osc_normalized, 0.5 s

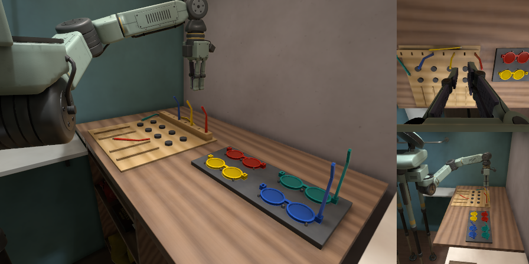R 730 168 1011, 3 -1 -100, -7 -100 1, 20. Base. Camera 207 -403 1135, 64 67 -37, 73 -68 3

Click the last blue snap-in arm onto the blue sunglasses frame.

[0.044, 0.678, -0.057, 0.005, -0.026, -0.013, 0.67, 0.000, 0.000, 0.000]
